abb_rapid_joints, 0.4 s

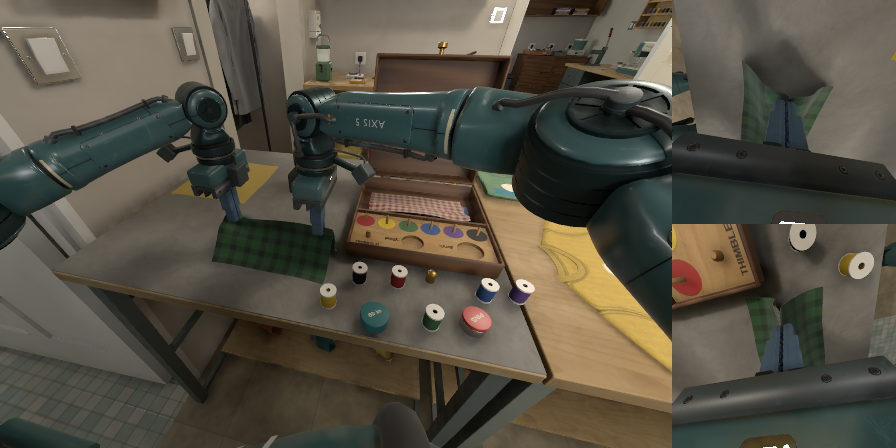R joints 108 -15 -107 52 -62 84 154, 482 130 83, -1 1 -100, -100 2 1, 2. L joints 89 55 -77 92 90 -103 -55, 489 313 82, 0 1 -100, 100 -3 0, 2. Torso joints 248. Base. Head 12 38. Camera 114 18 388, 77 16 -61, 21 -98 0
T_ROB_R: MoveAbsJ [108.3,-14.9,-106.9,52.2,-62.1,84.3,154.2], vmax, fine, tool0;
T_ROB_R: g_MoveTo 1.8;
T_ROB_L: MoveAbsJ [89.0,55.2,-76.6,92.3,89.6,-102.8,-54.8], vmax, fine, tool0;
T_ROB_L: g_MoveTo 1.6;
Set_torso [247.7];
Set_base [0.0,0.0,0.0];
Set_head [11.9,37.9];

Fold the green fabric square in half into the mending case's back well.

T_ROB_R: MoveAbsJ [108.7,-15.4,-106.4,50.8,-61.9,85.5,152.5], vmax, fine, tool0;
T_ROB_R: g_MoveTo 1.2;
T_ROB_L: MoveAbsJ [89.6,55.0,-76.1,92.0,90.2,-104.0,-53.6], vmax, fine, tool0;
T_ROB_L: g_MoveTo 0.5;
Set_base [0.0,-0.1,0.0];
